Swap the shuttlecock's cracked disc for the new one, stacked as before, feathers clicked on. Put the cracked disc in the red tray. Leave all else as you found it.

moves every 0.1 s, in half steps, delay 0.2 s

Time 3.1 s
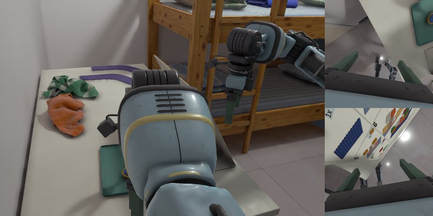C526 R556593433500600500540500592110e614551482 L497595349499600500539500592110e516553275

hold
R500496500 L500496500
R500486500e493512502 L500486500e495510503
R501474498e488514503 L502472501e495512506
R500464500e488504498 L500464500e495498506
R500456500e490492497 L500456500e499490507
R500452500e491486495 L500450500502500501500e499486507
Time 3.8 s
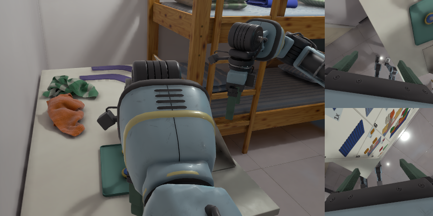C526 R556588433500600500540500592110e613552482 L497590349499600500539500592110e516554276

R500456500502500501500e492482497 L500456500e499482507
R500458500e495478496 L500458500e501476508
R500454500e495472496 L500456500e501472508
R500456500e498470496 L502456501e502470507
R500462500e498474496 L500460500e504472508
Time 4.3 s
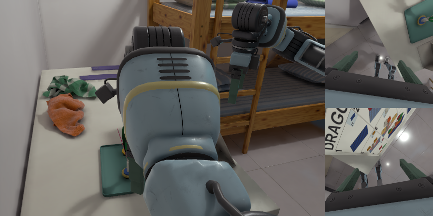C526 R556575433500600501540500592110e610548481 L497577349499600501539500592110e516550278

R500458500e497472495 L500458500499500502500e504472508
R500452500e498468493 L500452500e504468508
R501454498e499468494 L500454500e505468507
R501458498e499468494 L500458500e505468507
R500464500e501472496 L500464500e506472505
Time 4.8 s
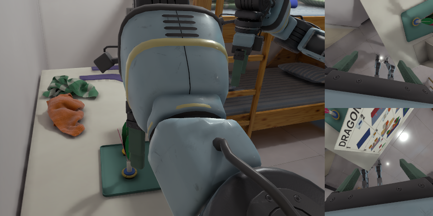C526 R556563433500600501540500592110e609540479 L497565349498600501539500592110e517541280

R500466500e502472494 L500464500e506474505
R498462499e503470492 L499462502e508472506
R500464500e503470492 L500466500e509474507
R499476502e506474492 L500476500e511478506
R499490502498500499500e504488495 L499492502500500497500e509488505
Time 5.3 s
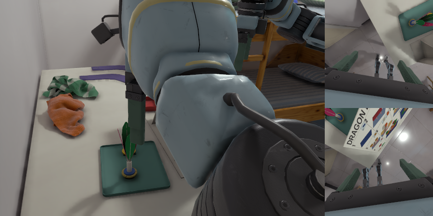C526 R556552433499600500540500592110e610531478 L497554349498600501539500592110e518533282

R500500500e500502497 L499502502
R500504500 L500506500
hold
R500494500
L500496500
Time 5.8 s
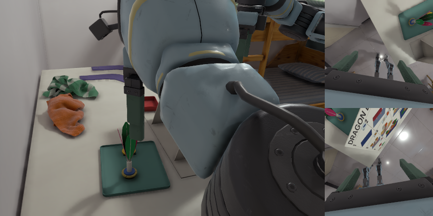C526 R556551433500600500540500592110e610529476 L497553349500600500539500592110e520531283

hold
B500498502
B500495504
B500492506
B500489508
B500485511
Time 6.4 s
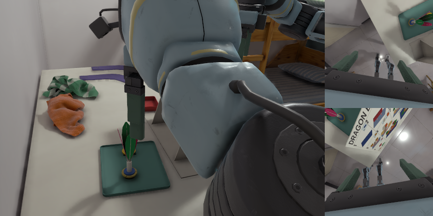C526 R556550433500600500539500592110e610529477 L497553349499600501538500592110e520530283

B500482514
B500480516
B500478517
B500475519
B500473521
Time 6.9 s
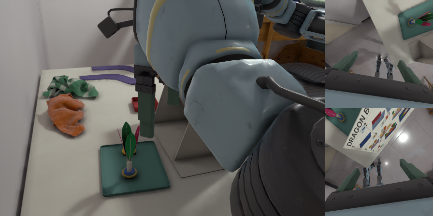C526 R555550438500600500535500594110e607529483 L500553350499600500534500594110e527530286

B500470523
B501468525
B501467526
B500466527
B500464528
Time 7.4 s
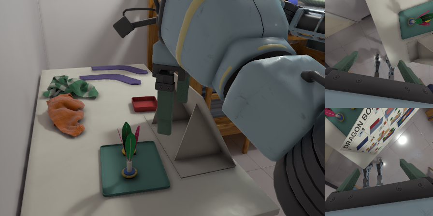C526 R553550444500600500527500596110e601529495 L506552353499600500526500596110e537530291

B501463529
B501462529
B501461530
B500462530
B500462530
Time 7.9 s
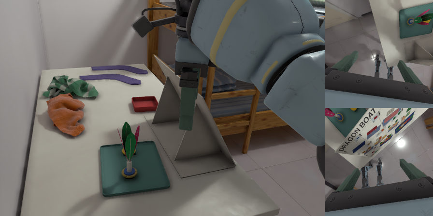C526 R550550453500600500516500599110e592529508 L513552357499600500516500599110e551530299

B501461530
B501461530
B501462529
B500463529
B500465528
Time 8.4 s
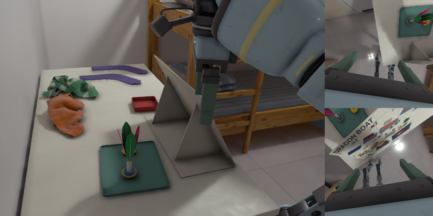C526 R545550462500600500505500600110e581529521 L519552362499600500504500600110e564530308

B500466527
B501468525
B501469524
B500471522
B500473521
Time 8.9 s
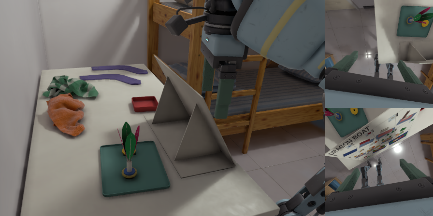C526 R540550469500600500494500600110e569529532 L525552368499600500494500600110e575530319

B500476519
B500479517
B500482514
B500484512
B500486511
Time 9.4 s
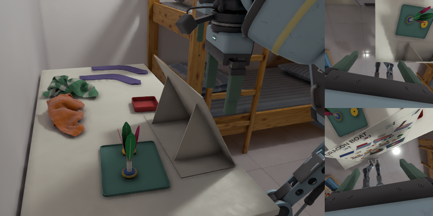C526 R536550475500600500487500599110e560529539 L529552372499600500486500599110e582530327

B500489508
B500493505
B500496503
B501498502
B503497503
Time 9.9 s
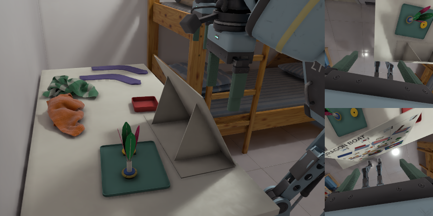C526 R533550477500600500483500599110e555529543 L530552374499600500482500598110e585530331

B506493507
B509487512
B513482516
B517478519
B520475523
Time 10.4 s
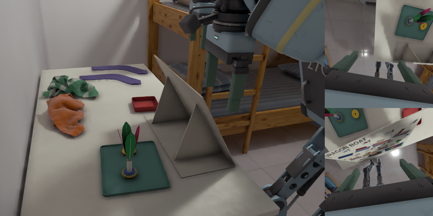C526 R530550477500600500481500598110e550529543 L529552374499600500480500598110e585530332

B522472526
B524469528
B526467530
B527466532
B528465532
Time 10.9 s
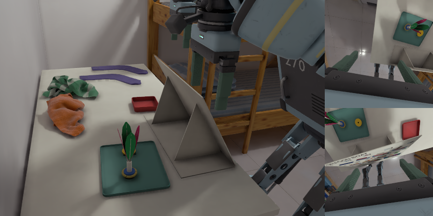C526 R514550477500600500472500596110e528529545 L522552375499600500471500596110e582530339

B529464533
B529464533
B528465532
B526467530
B524469529
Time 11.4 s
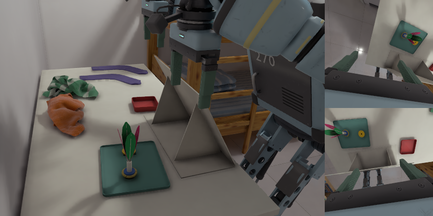C526 R492550476500600500460500592110e497529545 L513552375499600500460500591110e577530346

B522472527
B520475524
B517478520
B514482516
B511486512
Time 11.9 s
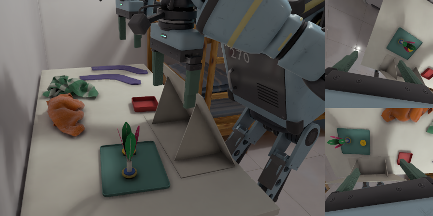C526 R473550472500600500451500587110e472529541 L505552374499600500450500587110e572530353

B507490508
B503495505
hold
hold
hold
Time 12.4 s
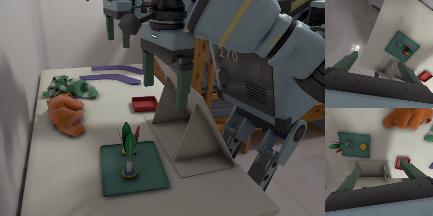C526 R466550470500600500447500585110e461529539 L502552374499600500446500584110e569530355

hold
hold
R500500500496496502500 L500500500500504503500
R501500498492490504460e501492518 L500500500501508508460e517494491
R501502498488484506460e504486534 L500502500500516516460e532490482
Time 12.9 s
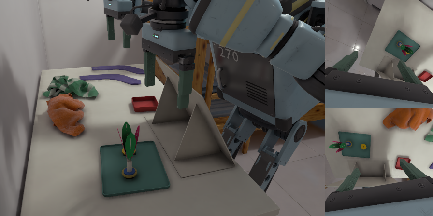C526 R466550470500600500447500585110e462529539 L502552374499600500446500584110e570530355

R501504496481478508461e505488542 L500504503501524521460e542494480
R503518487477474510500e507494546 L497518510503526525460
R504536475477472510500e506506538 L492534517502526527460
R507556462477470510500 L486550524502528527469
R509570451476470511500 L482560532502528527500
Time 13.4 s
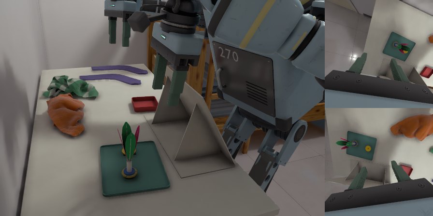C526 R467552468495599485433508574064e463526548 L502554375483599502462492592057e578530351

R511576445476472511500 L481568533503528525500
R512576443475472509500 L483568535502528527500
R514578444475472509500 L483568535502526527500
R512580446476472511500 L481570536502526527500
R511580445476472511500 L481570536502528527500
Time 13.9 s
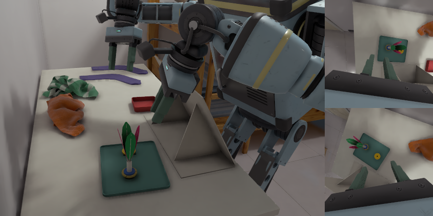C526 R469571455493592462415515550064e463538551 L497571383461591510491485598026e586544348

R511580445477472510500 L481570536502528527500
R509580443477472510500e510550490 L480570535503528528500
R512580443474472510500e511550486 L481570533503528528500
R512582443474472510500 L481570533502526527500
R510580446477474510500 L483568535501526524500
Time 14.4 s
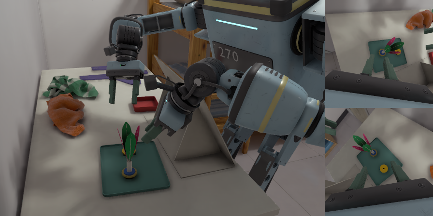C526 R473593440499581441403514521064e465553549 L492590393444579524521485597026e593558350

R508564455481478508500 L485554529501522521500
R509550463485482506500e501510476 L488544521502516517500
R506542467487484507500e485466468 L489538520502514517500
R504540470487486507500e473436453 L491536518500516516500
R504538473486486504500e475426442 L491538518500516516500
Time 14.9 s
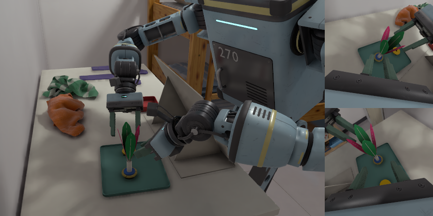C526 R476611427508568427400508496064e468563543 L487607401435566539545491589026e595569354

R504536475486484504500e482428429 L489538520502516517500
R501528480488486506500e491444434 L490530515500516516500
R499522489493490505500e499468453 L494526511501514511500
R501512496496494502500e500484474 L495514509501508508500
R501504498e500494490
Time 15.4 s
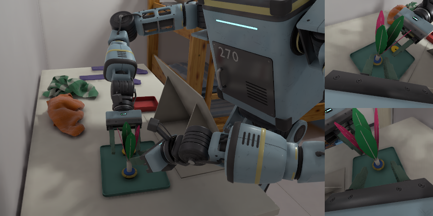C526 R477621419516558420402501482064e463546527 L485617406433555550559498581026e595576358

Re501500498
hold
hold
hold
hold
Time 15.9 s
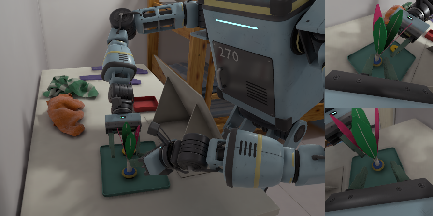C526 R477623418517557420402500479064e463544523 L484618407433553552562500579026e594577359

R504502498 L497502500
R505506497 L493506502
R507512491 L489510507
R510516485 L484514510
R512520479 L480518512
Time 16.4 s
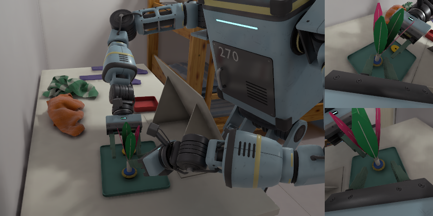C526 R478624418517557420402500479064e463546523 L483619407433553552562500579026e594578360

R508520473 L479518517
R506518474 L480516515
R505516478 L486514512
R504512485 L492508507
R502506491 L496504505
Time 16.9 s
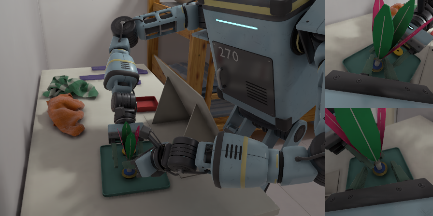C526 R480629412517557420402500479064e465551518 L478623411433553552562500579026e588581364

L497502500
hold
R500500500 L500500500
R500500500500500500474 L502500501499500502474
L500500500
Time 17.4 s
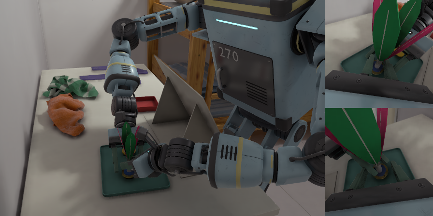C526 R481630410517557420402500479064e466552515 L477625412433553552562500579026e587582365

L500500500
hold
hold
hold
R500504500 L500496500
R500510500 L500492500
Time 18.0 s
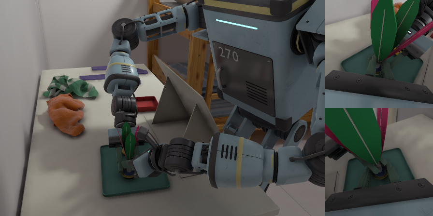C526 R481630410517557420402500479038e466552515 L477625412433553552562501579013e587582365

R502516501 L500484500
R500524503e504516498 L498476499
R499526504e504516498 L497466500e496482486
R501526506e505512497 L500472500e497482488
Re504510495 L500484500
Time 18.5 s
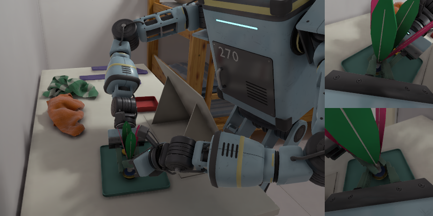C526 R480631409517556419402500479038e466553515 L477623412433553552561501579013e587581364

L498486499
R501524506 L498490499
R501520506
R501512506
R499502504
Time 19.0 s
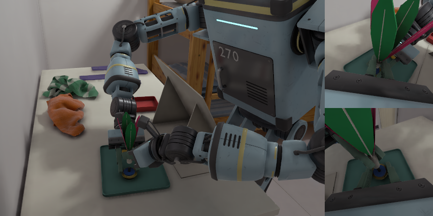C526 R481631409518555418402500479038e466554515 L477617412433552552562501579013e587578362

R500500503
R502500501503500500500
hold
hold
R499498502 L511500496501500498500
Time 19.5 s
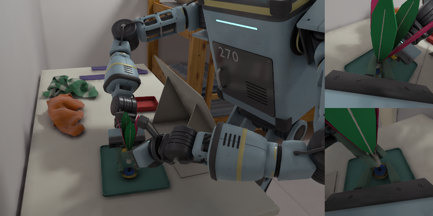C526 R481630410517557420402500479038e466553516 L477617412433553552562501579013e587578362

R499494502503502500500 L525500491
R499488502511508499500 L546500483
R499484504520512498500e495470493 L566500475
R499484504525516497500e495456481 L583500469
R500488503529520495500 L593502467
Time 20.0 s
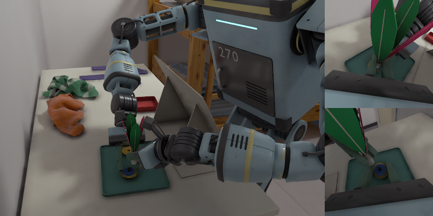C526 R480629410516560421402502482038e466551516 L482617410433553552561500579013e592577359

R500494503532522495500 L592502468
R500494500532522495503 L583498469
R500500500532520495500 L564500477
R500500500531520496500 L542500485
R500500500532520498500 L522502492
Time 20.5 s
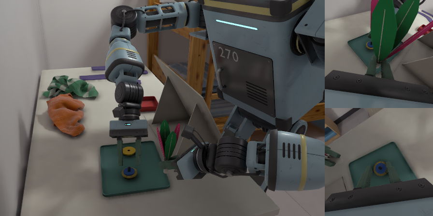C526 R480626411506579439400508502041e466539507 L506617401433553552561501579013e616571353

R498500499532522498500 L508502496
R500500500532522495500
R500500500531520494500
R500500500531520496500
R501500498531520496500
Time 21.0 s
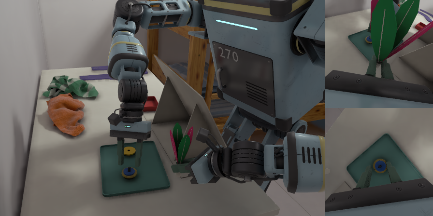C526 R480626411499594465403508524041e471533495 L512617399433553552562500579013e622569353

R501500498531520496500
R500502500528520497500
R500500500521514496500
R500500500514508498500
hold
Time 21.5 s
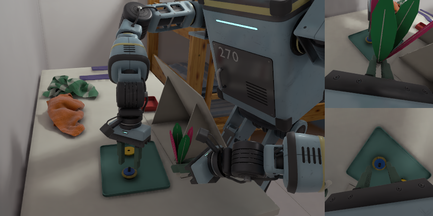C526 R480626411499600494410502543041e479535483 L512617399433553552562500579013e621569353

hold
R500500500500500500500
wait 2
R500504500
R499508502
R497514500
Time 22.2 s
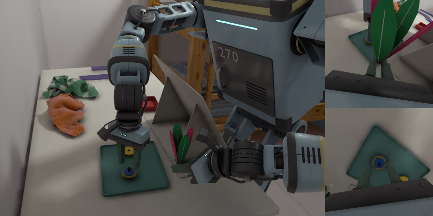C526 R480626411500600500412500547041e481536480 L512617399433553552562500579013e621569353

R497518500
R499522502
R499520502
R500516500
R500508500
